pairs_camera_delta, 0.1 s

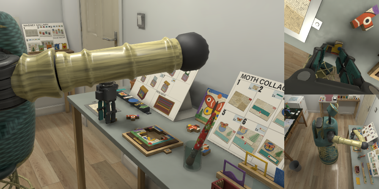R -158 101 1325, -2 94 33, 70 24 -67, 38. Camera 1355, 1 -95 -33

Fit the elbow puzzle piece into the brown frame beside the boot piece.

position x=+0 y=-11 z=-4 rotation rx=+0.1 ry=+0.0 rz=+0.0 grip=-6
